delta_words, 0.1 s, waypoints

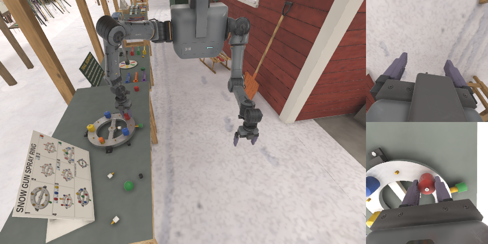R -410 768 891, 0 100 0, 100 0 -3, 38. L 332 785 643, 0 100 0, -100 0 -8, 94. Base. Camera 832, -2 69 73, 100 3 0

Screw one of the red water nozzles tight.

R up 1 close 6 L right 0 B500500500
